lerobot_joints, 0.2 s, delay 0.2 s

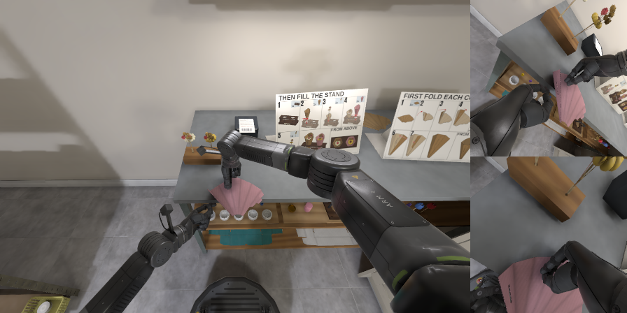R joints 70 4 -91 59 70 -75 57, 477 29 14, -54 -1 -84, 84 2 -54, 0, tips 14 38 123, 23 46 124, 6 47 123, -10 41 60, -22 41 55. L joints -15 28 -24 116 32 -33 93, 344 62 18, 22 -95 -24, -77 -32 56, 0, tips 33 -78 94, 29 -109 121, 5 -40 64, -10 -38 59, -22 -38 54. Torso joints 388. Base. Head 0 47. Camera 70 1 630, 68 0 -73, 0 -100 0
{"right_j1.pos": 69.8, "right_j2.pos": 3.6, "right_j3.pos": -91.3, "right_j4.pos": 58.5, "right_j5.pos": 70.2, "right_j6.pos": -74.8, "right_j7.pos": 56.5, "right_grip.pos": 0, "right_thumb_x.pos": 14.1, "right_thumb_y.pos": 38.0, "right_thumb_z.pos": 123.1, "right_index_x.pos": 23.2, "right_index_y.pos": 45.9, "right_index_z.pos": 124.1, "right_middle_x.pos": 5.6, "right_middle_y.pos": 47.1, "right_middle_z.pos": 123.2, "right_ring_x.pos": -9.9, "right_ring_y.pos": 41.3, "right_ring_z.pos": 60.0, "right_little_x.pos": -21.7, "right_little_y.pos": 40.7, "right_little_z.pos": 54.7, "left_j1.pos": -14.8, "left_j2.pos": 27.6, "left_j3.pos": -24.2, "left_j4.pos": 116.2, "left_j5.pos": 32.3, "left_j6.pos": -33.4, "left_j7.pos": 93.1, "left_grip.pos": 0, "left_thumb_x.pos": 33.0, "left_thumb_y.pos": -78.1, "left_thumb_z.pos": 94.3, "left_index_x.pos": 29.4, "left_index_y.pos": -109.2, "left_index_z.pos": 121.2, "left_middle_x.pos": 5.4, "left_middle_y.pos": -40.2, "left_middle_z.pos": 64.2, "left_ring_x.pos": -9.6, "left_ring_y.pos": -38.1, "left_ring_z.pos": 59.0, "left_little_x.pos": -21.8, "left_little_y.pos": -37.8, "left_little_z.pos": 54.1, "t1.pos": 388.0, "forward.pos": 0.0, "left.pos": 0.0, "turn_left.pos": 0.0, "pan.pos": -0.2, "tilt.pos": 47.2}

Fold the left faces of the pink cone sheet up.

{"right_j1.pos": 70.4, "right_j2.pos": 3.9, "right_j3.pos": -90.9, "right_j4.pos": 59.4, "right_j5.pos": 70.5, "right_j6.pos": -75.7, "right_j7.pos": 56.6, "right_grip.pos": 0, "right_thumb_x.pos": 14.7, "right_thumb_y.pos": 41.6, "right_thumb_z.pos": 122.1, "right_index_x.pos": 24.6, "right_index_y.pos": 50.9, "right_index_z.pos": 125.0, "right_middle_x.pos": 6.1, "right_middle_y.pos": 49.1, "right_middle_z.pos": 124.3, "right_ring_x.pos": -10.0, "right_ring_y.pos": 41.5, "right_ring_z.pos": 59.9, "right_little_x.pos": -21.0, "right_little_y.pos": 40.3, "right_little_z.pos": 53.9, "left_j1.pos": -16.1, "left_j2.pos": 27.5, "left_j3.pos": -22.2, "left_j4.pos": 118.7, "left_j5.pos": 31.3, "left_j6.pos": -35.0, "left_j7.pos": 94.5, "left_grip.pos": 0, "left_thumb_x.pos": 32.9, "left_thumb_y.pos": -78.0, "left_thumb_z.pos": 94.2, "left_index_x.pos": 28.9, "left_index_y.pos": -109.7, "left_index_z.pos": 121.2, "left_middle_x.pos": 5.4, "left_middle_y.pos": -40.2, "left_middle_z.pos": 64.3, "left_ring_x.pos": -9.6, "left_ring_y.pos": -38.2, "left_ring_z.pos": 59.0, "left_little_x.pos": -21.7, "left_little_y.pos": -37.8, "left_little_z.pos": 54.0, "t1.pos": 387.9, "forward.pos": 0.0, "left.pos": 0.1, "turn_left.pos": 0.0, "pan.pos": -0.2, "tilt.pos": 47.2}
